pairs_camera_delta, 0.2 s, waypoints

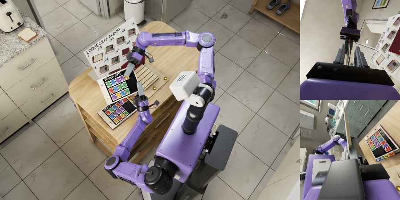R -127 -143 1401, -45 89 -2, -36 -16 92, 7. L -66 -90 1437, -18 -95 -24, -37 -16 91, 30. Base. Camera 1453, 3 -50 -87

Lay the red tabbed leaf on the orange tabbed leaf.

R: position x=+0 y=+0 z=-1 rotation rx=-0.1 ry=+0.0 rz=+0.0 grip=-7 | L: position x=-3 y=-14 z=-4 rotation rx=-0.2 ry=+0.0 rz=+0.0 | base forward=+0 left=+0 turn_left=+0.0
